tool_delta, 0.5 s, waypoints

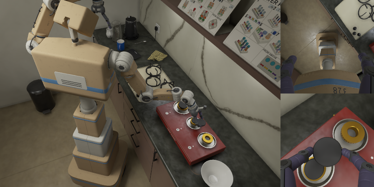R 453 1172 883, 53 82 -20, -36 0 -93, 56, tips 0 -36 146, 0 36 146. L -258 735 1370, 0 100 0, 97 0 -23, 126, tips 0 75 146, 0 -74 147. Base. Camera 1333, 2 72 70, 100 -3 0

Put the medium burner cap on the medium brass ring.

R545575548495501507485t500516496i500475494 L500500500500500500500 B500500500
